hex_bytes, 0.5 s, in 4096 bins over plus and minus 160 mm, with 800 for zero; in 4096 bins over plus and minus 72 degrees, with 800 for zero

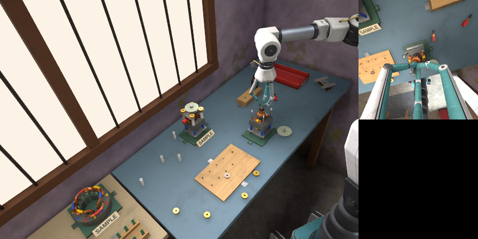R 264 812 911, 0 100 0, 100 0 -5, 0, tips 0 -7 198, 0 -2 196, -4 2 198. Base. Camera 1004, -10 68 73, 99 15 0

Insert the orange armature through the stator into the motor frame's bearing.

7FB804950800800800FFF80D63E906A7B9399FB59A976A0F800800800
